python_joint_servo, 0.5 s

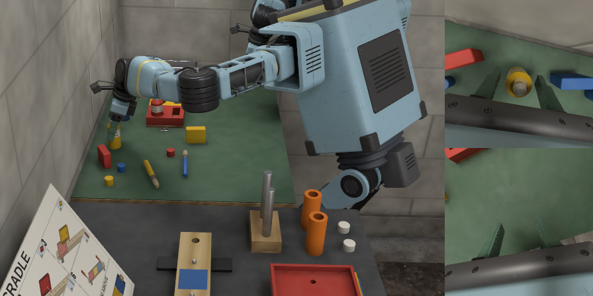R joints 118 -10 -84 111 -101 94 -94, 293 143 141, 21 15 -97, 57 -82 0, 54. L joints 105 94 -88 105 -107 71 -122, 419 601 53, 22 21 -95, 68 -73 -1, 60. Torso joints 410. Base. Camera -846 1510 898, 58 -64 -50, -73 -68 3
right.servo_j([2.065, -0.178, -1.465, 1.941, -1.764, 1.634, -1.642])
right.gripper.move(0.054)
left.servo_j([1.828, 1.640, -1.533, 1.832, -1.871, 1.238, -2.126])
left.gripper.move(0.060)
torso.move(0.410)
base.move(0.000, 0.000, 0.000)

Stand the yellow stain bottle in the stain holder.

left.servo_j([1.824, 1.639, -1.536, 1.831, -1.873, 1.231, -2.125])
left.gripper.move(0.054)
